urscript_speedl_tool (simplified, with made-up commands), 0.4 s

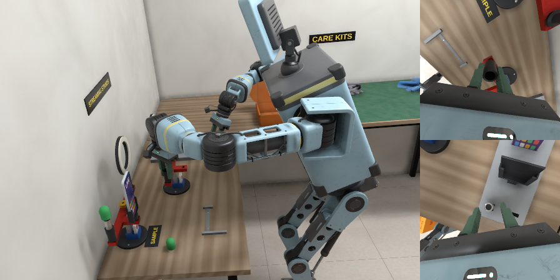R -54 817 1546, -40 89 -22, -50 -1 87, 44. L -229 727 1125, 0 100 0, -74 0 67, 27. Base. Camera 1703, -4 47 88, 100 9 0

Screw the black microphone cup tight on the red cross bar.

right: speedl(in_tool([0.000, 0.000, 0.000, 0.00, 0.00, 0.00]), a=5)
right: rq_move(153)
left: speedl(in_tool([-0.001, -0.001, -0.002, -0.01, 0.01, 1.60]), a=5)
left: rq_move(255)
set_base([0.000, 0.000, 0.000])
